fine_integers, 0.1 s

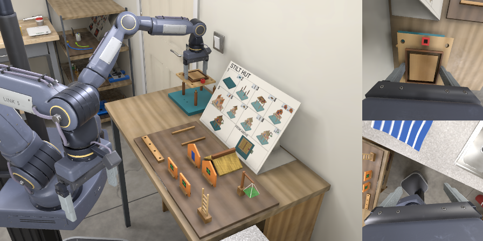R 290 -402 303, 0 0 -100, -50 -87 0, 110. L 492 543 160, -1 0 -100, -86 -51 1, 88. Base. Camera 511 -907 827, -5 84 -54, 100 6 0
29011,-40212,30348,30328,-8147,44,11000,49225,54325,16032,27311,-15463,-76,8827,0,0,0

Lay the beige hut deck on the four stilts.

28998,-40211,30348,30332,-8150,38,11000,50670,57374,14616,27384,-15489,-69,7829,-2,-2,-5
